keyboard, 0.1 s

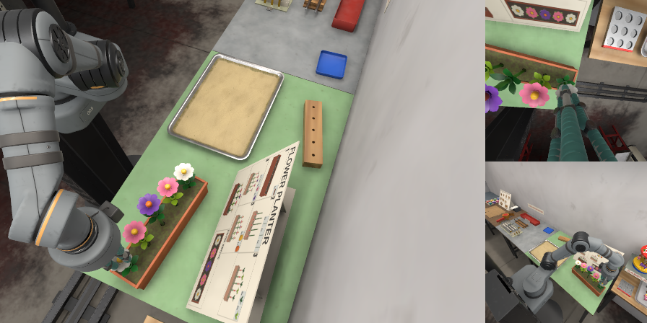R -256 696 130, 0 100 0, 49 0 -87, 18. Base. Camera 871, 3 88 48, 100 -3 0

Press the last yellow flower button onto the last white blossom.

> z10
